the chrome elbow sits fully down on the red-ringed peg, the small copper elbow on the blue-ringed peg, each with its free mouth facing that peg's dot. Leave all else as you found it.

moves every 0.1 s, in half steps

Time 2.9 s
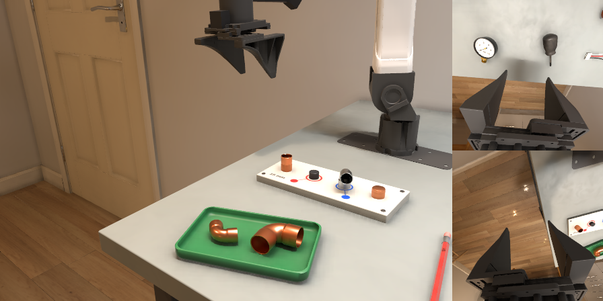C522 R512538443500600501570501429075 L617543252499600500571500429075

R500500500500500500463
R503502490500498500500
R511504477500494500500
R524506448500484500500
R536510414500474503500
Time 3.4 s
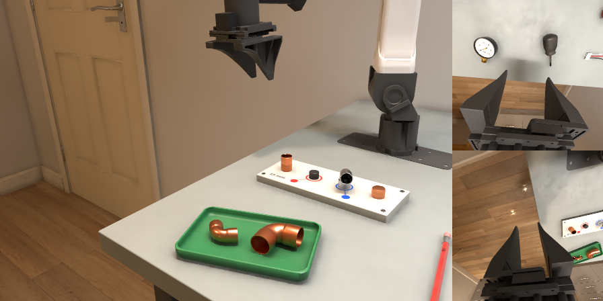C522 R514539438500600501574501432038 L617543252499600500571500429075

R546516390500468503500
R551522381500464503500
R555524373498462501500
R556524367498462501500
R559522365498460501500
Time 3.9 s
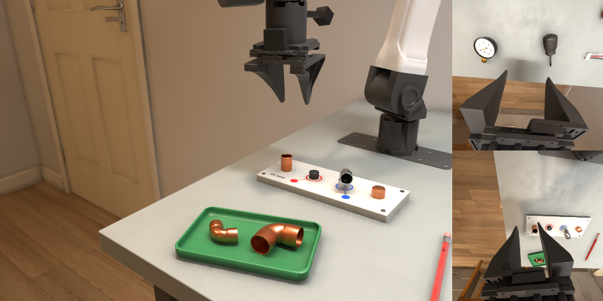C522 R526544406498600499591501459038 L617543252499600500571500429075

R560522369500462500500
R557522381500466500500
R549526397500470500500
R539532422500478500500
R527540445500488500500
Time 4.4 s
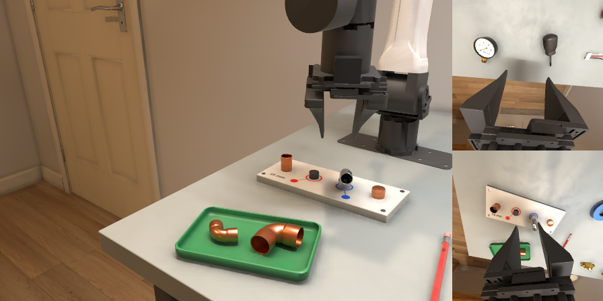C522 R537551381499600497598501483038 L617543252499600500571500429075

R516538468501494502500
R507530482
R501518492
hold
hold
hold
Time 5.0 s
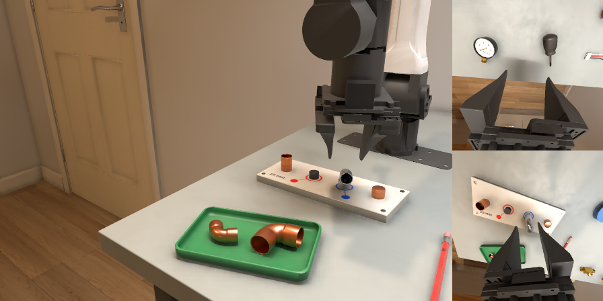C522 R539556378498600497599501485038 L617543252499600500571500429075

R498510501500502497500
R497522500500504497500
R498534497500504497500
R500540497499504498500
R500538497
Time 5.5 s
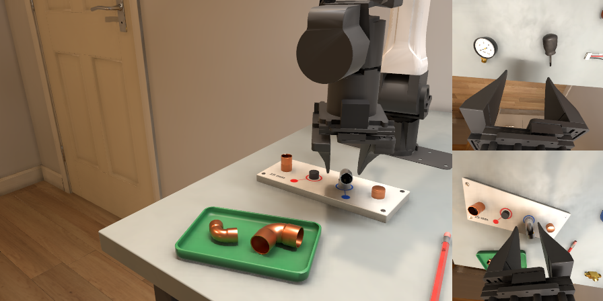C522 R538561378500600497599500483038 L617543252499600500571500429075

R502530499
R502518499
R502510499
hold
R502502499499500498462
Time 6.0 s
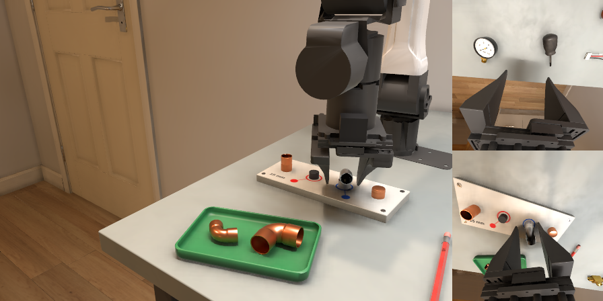C522 R538565377500600497598500483037 L617543252499600500571500429075

hold
hold
R497500500
hold
R497500500501500502500
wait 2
R497494500
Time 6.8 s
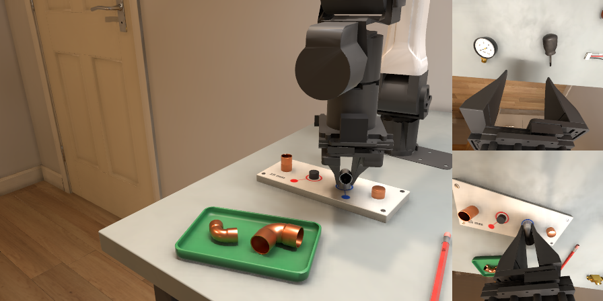C522 R539565377501600497598499482016 L617543252499600500571500429075

R497488500
R497478502500506503500
R494472505498514504500
R492474509493528508500
R488482514491544512500
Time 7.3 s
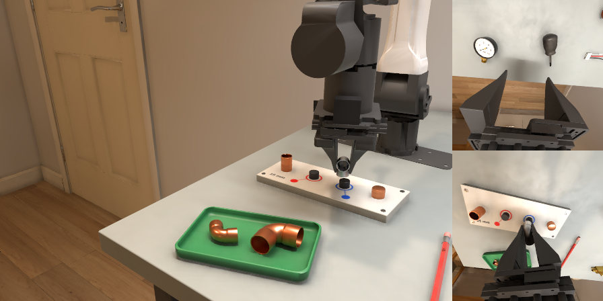C522 R538560378497600494596501471016 L617543252499600500571500429075

R483488517489560515500
R480492520487572517500
R478494521483576517500
R478496521481578519500
R478496521480576517500
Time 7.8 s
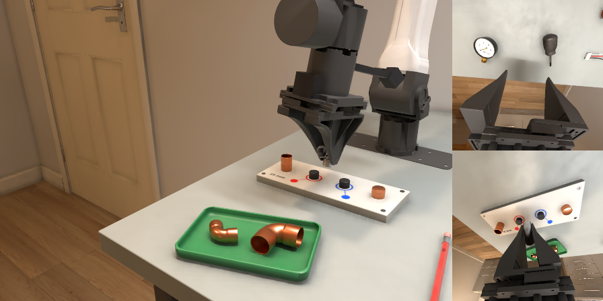C522 R534558383479597489563505423016 L617543252499600500571500429075

R480494520480570517500
R483498517482560513500
R485504513485550511500
R490508507490532507500
R494508502494516505500
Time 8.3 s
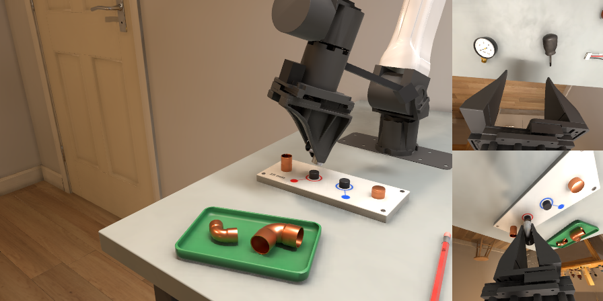C522 R531559386467594489528499404016 L617543252499600500571500429075

R497506500
hold
hold
hold
R499506498
R498510497500500503500
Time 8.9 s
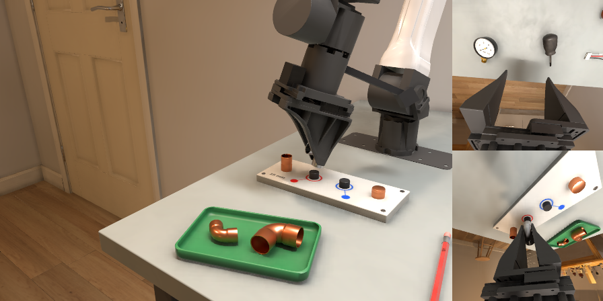C522 R531560386466593489528499404016 L617543252499600500571500429075

R498512497
R498510497
R494508499
R488506501502502499500
R487506499503502488500
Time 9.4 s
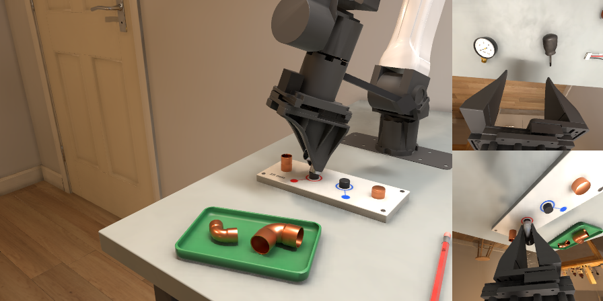C522 R530562386466594490527499404016 L617543252499600500571500429075

R489506498506500478500
R492506499508500470500
R492506499510500466500
R494508499510500466500
R496512498508498470500
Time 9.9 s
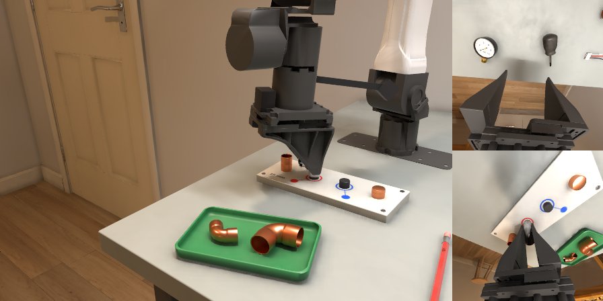C522 R529564386493600496526498404016 L617543252499600500571500429075

R499510498504498482500
R503508498
R503504498502498499500
hold
hold
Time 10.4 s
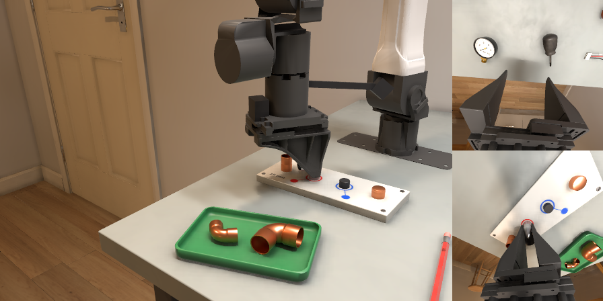C522 R529565386498600498527499404016 L617543252499600500571500429075

R499502498500500500514
hold
R500500497
R500500497498500501500
hold
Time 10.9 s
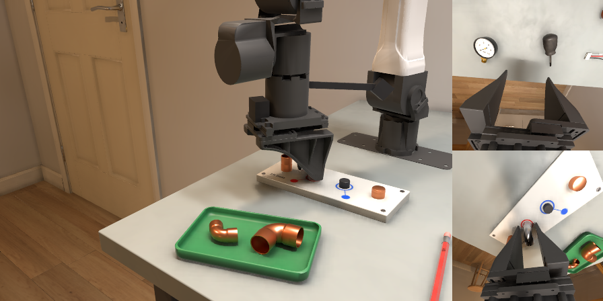C522 R529565386498600498528498404030 L617543252499600500571500429075

R500500500
hold
hold
R499492498
R499482498
R500468497500498500500
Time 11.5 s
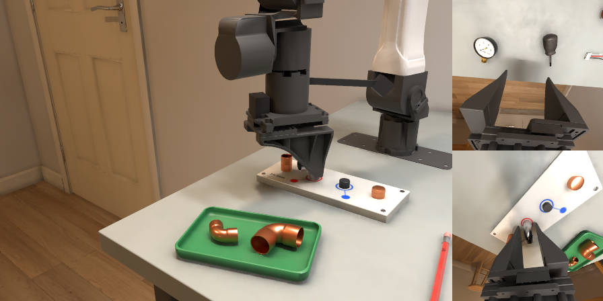C522 R529563386498600498528498404030 L617543252499600500571500429075

R499458496500494500497
R494456492502480499500
R489462485504464499500
R483476477508444497500
R479488471509432496500
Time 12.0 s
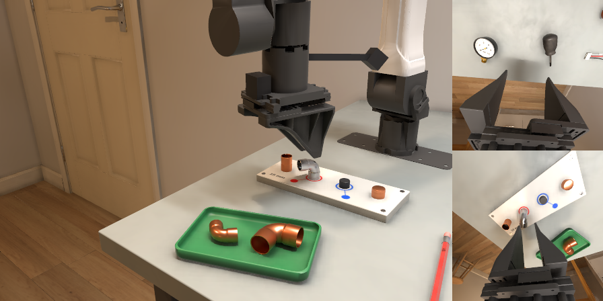C522 R527555382499600500552501414027 L617543252499600500571500429075

R475494466511420495500
R473496463510414493500
R473498463510412493500
R472500461508410491500
R470498462510410490500
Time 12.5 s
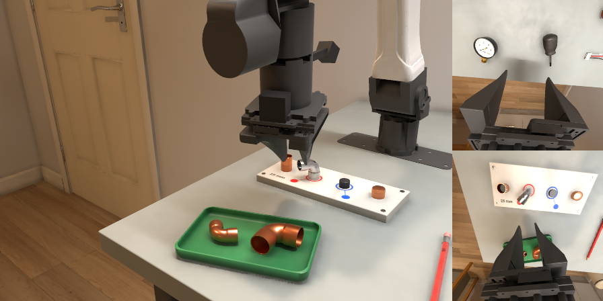C522 R520555373502600508595500468027 L617543252499600500571500429075

R469496461510412490500
R469496461509412488500
R468498459508412487500
R469498461509412486500
R470498462509412486500
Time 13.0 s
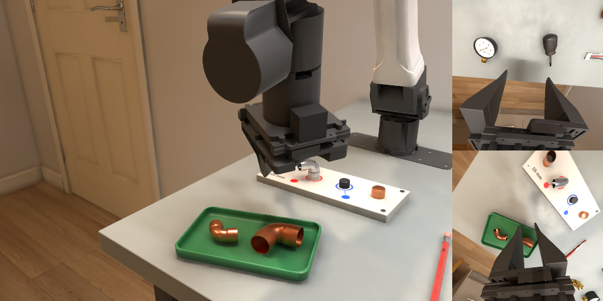C522 R513554364504599517592490538027 L617543252499600500571500429075

R471498464510410483500
R471498464510412483500
R471498464510416483500
R471500467509420481500
R471504467509426481500
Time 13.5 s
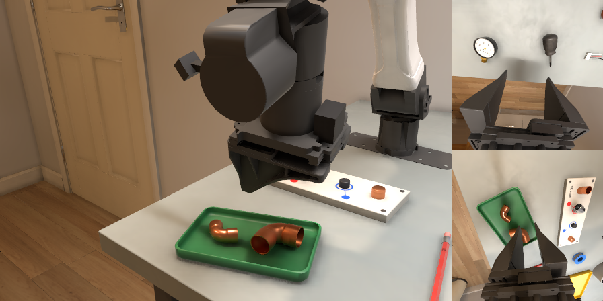C522 R506554356503597525545476586027 L617543252499600500571500429075

R472510466509434481500
R474522472509452486500
R476530478507470490500
R482528486505486494500
R487522492
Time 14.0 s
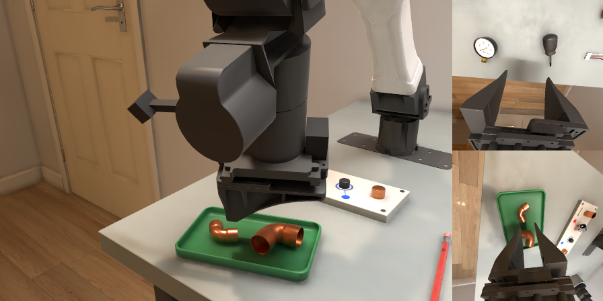C522 R501559350504595531516469594027 L617543252499600500571500429075

R493512498503500498500
hold
hold
hold
R498512501503500498500
R498522501505500496500
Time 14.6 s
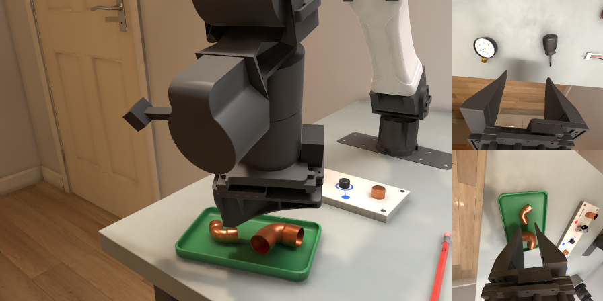C522 R500560350505595532516468593027 L617543252499600500571500429075

R498532504505500496500
R499536506505500496500
R500534507
R499524506502500496500
R500514503
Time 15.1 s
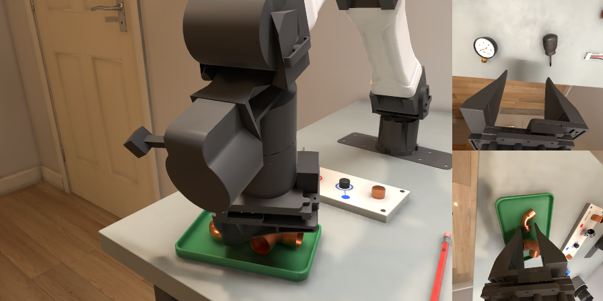C522 R500567351508594535515465592027 L617543252499600500571500429075

hold
hold
R500504500500500500473
hold
hold
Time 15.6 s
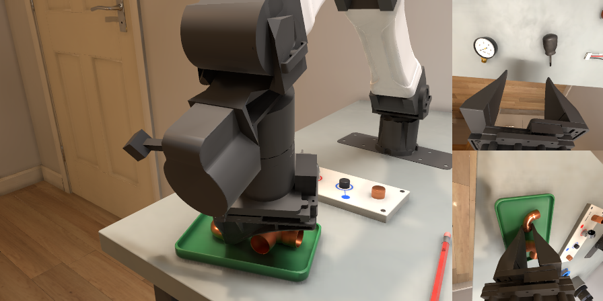C522 R500567351508593535515464592016 L617543252499600500571500429075

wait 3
R500496500
R500488500498500501500
R502472503497500502500
R508456504495500504500
R520444510495500506500
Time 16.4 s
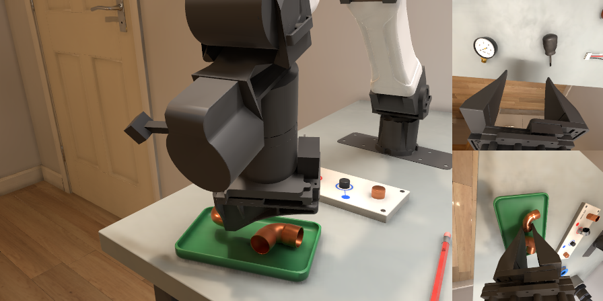C522 R501562351506594533516467593016 L617543252499600500571500429075

R530440518494504512500
R539448523495514521500
R543460528494524532500
R542476531492540543500
R542486534487552554500
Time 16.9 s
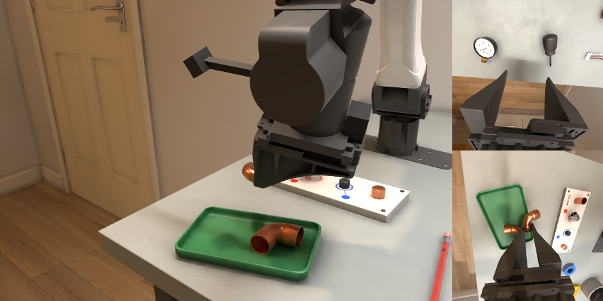C522 R510553357490595529539477589016 L617543252499600500571500429075

R545492534481558559500
R546494533475560558500
R545494531469558552500
R543494528465556550500
R544492530457556549500
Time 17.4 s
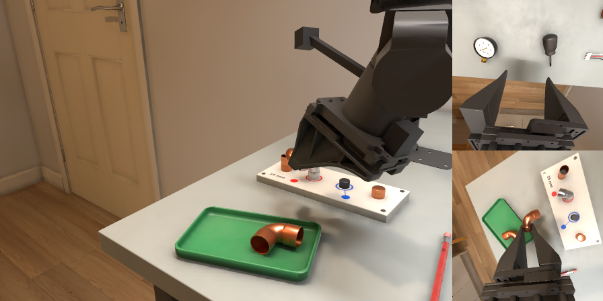C522 R521551364460590520577521560016 L617543252499600500571500429075

R545492531451556548500
R544492530448554543500
R543496528446550537500
R539502526449544532500
R534508522456534525500
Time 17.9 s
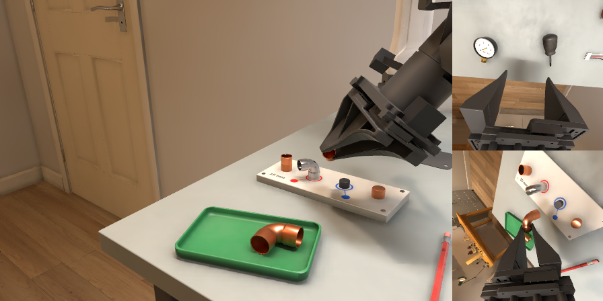C522 R532551371439579506579560510016 L617543252499600500571500429075

R527518517470522517500
R519524513483512510500
R512524509
R506518505
R504510502
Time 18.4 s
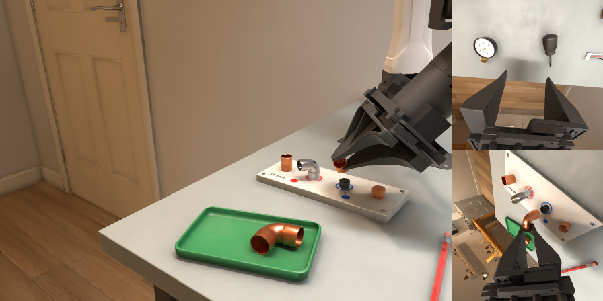C522 R536556373435576503576565497016 L617543252499600500571500429075

R500504500
hold
hold
R497504502500502500500
R495510504
R497512502
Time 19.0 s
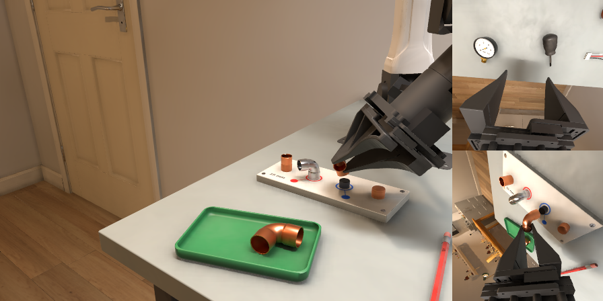C522 R536557373435576503576565496016 L617543252499600500571500429075

R498512501
R500512500
R500512500
R504508499
R509504498500498503500
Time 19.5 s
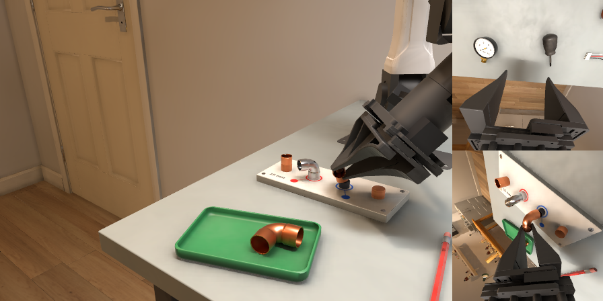C522 R536559373435576503576565496016 L617543252499600500571500429075

R512504499500498510500
R513504501502500523500
R511506502504502532500
R511506502502502536500
R510510503500502534500
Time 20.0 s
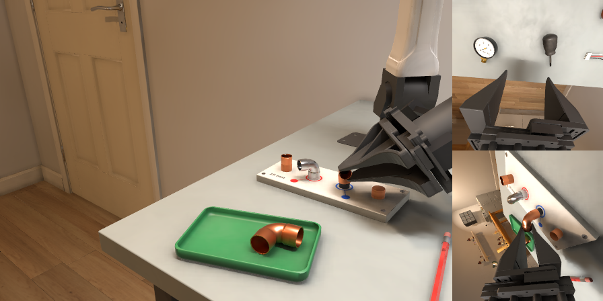C522 R538560373419559504559581499016 L617543252499600500571500429075

R507514502500502530500
R501516502499502518500
R497516502499504508500
R497512502500502503500
hold
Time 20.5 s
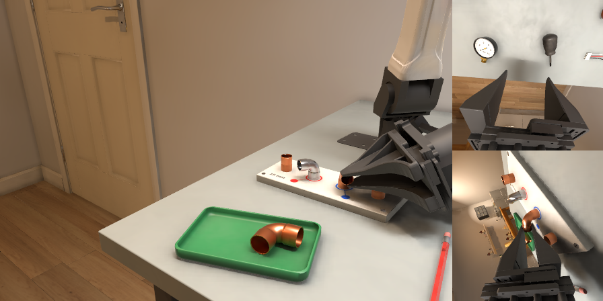C522 R538562374413549505549587499016 L617543252499600500571500429075

hold
R498504501499502498510
R498500501499500498508
R502498499498500491500
R505496496498500477500
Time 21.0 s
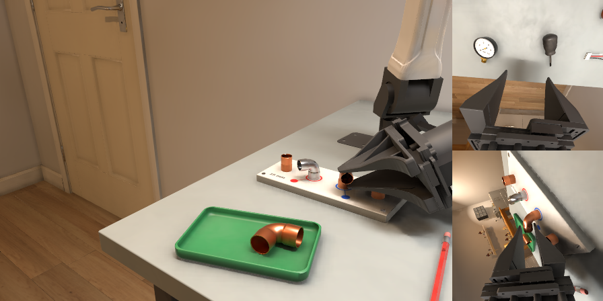C522 R538561374415552506552586499024 L617543252499600500571500429075

R508490494496500458500
R512480493496498441500
R512462496495498432500
R509442498496498431500
R504422502498498437500
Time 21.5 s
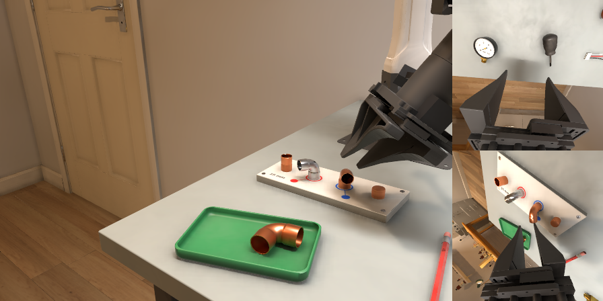C522 R540553372448585502585552497024 L617543252499600500571500429075

R501410504499498444500
R499422506498498460500
R499442506497498472500
R500468503498498484500
R500486503
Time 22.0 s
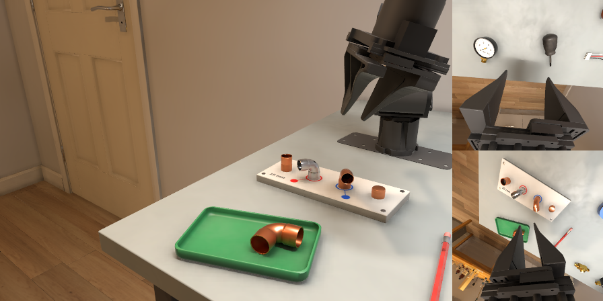C522 R539539373471596499596529497024 L617543252499600500571500429075

hold
hold
hold
hold
hold
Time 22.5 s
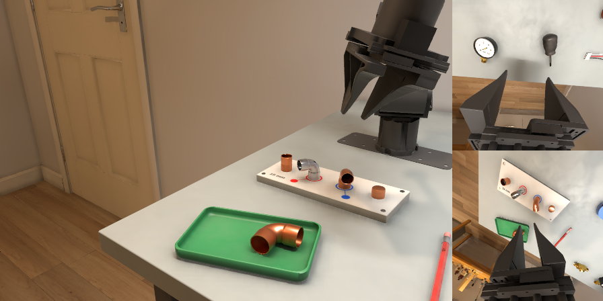C522 R539539373471596499596529497024 L617543252499600500571500429075

hold
hold
hold
hold
hold
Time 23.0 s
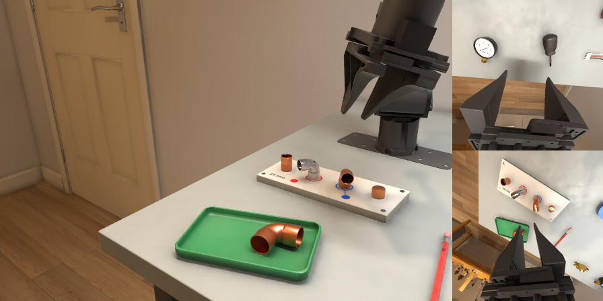C522 R539539373471596499596529497024 L617543252499600500571500429075

done
